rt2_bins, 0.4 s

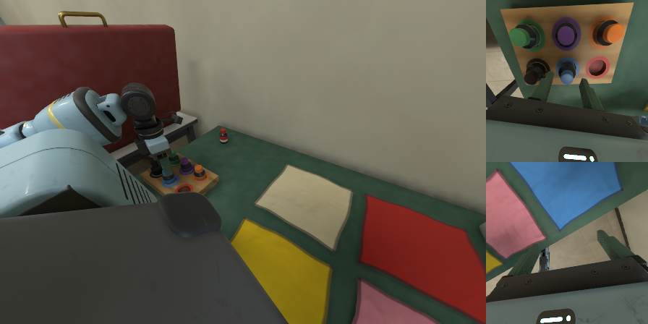R 348 -401 186, 1 0 -100, -1 -100 0, 110. L 234 528 98, -1 1 -100, 1 -100 -1, 51. Base. Head 52 40. Camera 189 67 447, 47 60 -64, 79 -62 0

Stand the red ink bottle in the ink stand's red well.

0 128 128 128 128 128 128 0 161 143 143 128 128 128 137 128 128 128 128 128
